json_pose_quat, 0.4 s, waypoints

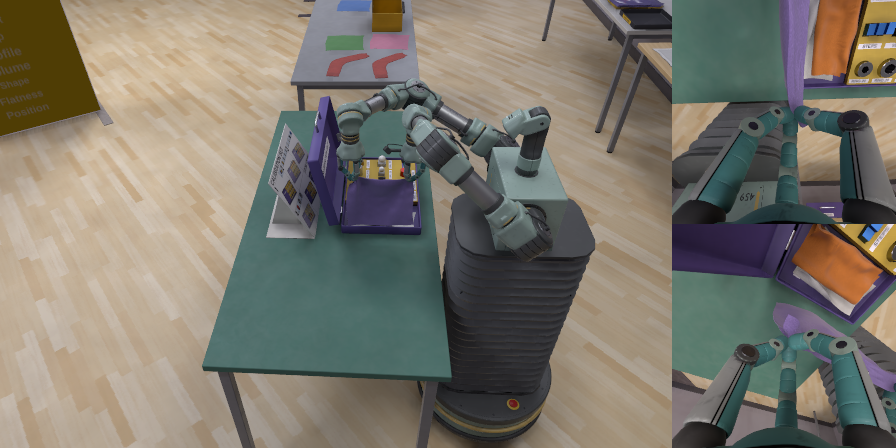R 563 -153 295, 0 0 -100, -100 3 0, 0, tips 0 -1 146, 12 7 140, -1 8 147. L 353 -146 295, 0 0 -100, 47 -88 0, 9, tips 0 21 142, 4 8 146, -5 6 146. Base. Camera 477 1306 1354, 8 -75 -66, -100 -7 -4
{"right": {"position": [0.563, -0.153, 0.295], "rotation": [0.000, 0.695, -0.719, -0.001], "gripper": 0.000, "thumb": [0.000, -0.001, 0.146], "index": [0.012, 0.007, 0.140], "middle": [-0.001, 0.008, 0.147]}, "left": {"position": [0.353, -0.146, 0.295], "rotation": [0.002, 0.970, 0.241, 0.002], "gripper": 0.009, "thumb": [0.000, 0.021, 0.142], "index": [0.004, 0.008, 0.146], "middle": [-0.005, 0.006, 0.146]}, "base": [0.000, 0.000, 0.000]}

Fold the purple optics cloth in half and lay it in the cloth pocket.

{"right": {"position": [0.563, -0.151, 0.296], "gripper": 0.030, "thumb": [0.000, 0.028, 0.124], "index": [-0.006, -0.003, 0.129], "middle": [0.031, -0.017, 0.112]}, "left": {"position": [0.353, -0.143, 0.296], "rotation": [0.003, 0.970, 0.241, 0.001], "gripper": 0.038, "thumb": [0.000, 0.005, 0.134], "index": [-0.033, 0.019, 0.112], "middle": [0.033, 0.019, 0.111]}, "base": [0.000, -0.007, 0.000]}
